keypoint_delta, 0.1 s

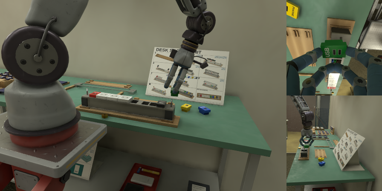R 117 181 707, -31 95 5, -17 0 -99, 42, tips 18 -29 146, 18 29 146, -18 5 145, -18 -5 145. Base. Camera 322, 1 30 95, 100 -4 0

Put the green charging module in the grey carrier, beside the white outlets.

R438498510500500490498500521t500519494i500473491m500477486r500523486
